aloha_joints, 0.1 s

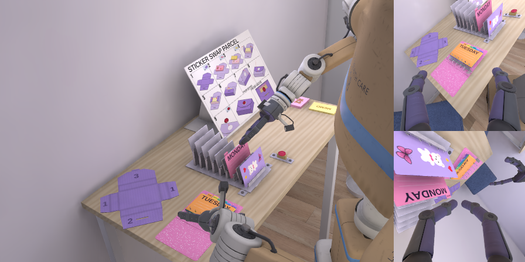R joints -33 52 -3 122 -18 -5 -11, 329 -267 147, 68 56 -48, -22 78 59, 7, tips 0 -12 146, 0 12 146. L joints 26 21 -38 91 -53 -21 108, 405 16 121, 27 -75 -60, -96 -18 -21, 126, tips 0 75 146, 0 -74 147. Torso joints 609. Base. Camera 293 706 820, 15 -83 -54, -99 -11 -10
[0.448, 0.359, -0.669, 1.583, -0.918, -0.369, 1.877, 1.00, 0.000, 0.075, 0.146, 0.000, -0.074, 0.147, -0.583, 0.913, -0.058, 2.126, -0.314, -0.085, -0.196, 0.05, 0.000, -0.012, 0.146, 0.000, 0.012, 0.146, 0.609, 0.000, 0.000, 0.000]

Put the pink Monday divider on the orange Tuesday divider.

[0.448, 0.360, -0.669, 1.584, -0.919, -0.369, 1.877, 1.00, 0.000, 0.075, 0.146, 0.000, -0.074, 0.147, -0.567, 1.055, -0.014, 2.027, -0.382, 0.107, -0.228, 0.05, 0.000, -0.011, 0.146, 0.000, 0.012, 0.146, 0.609, 0.000, 0.000, 0.000]
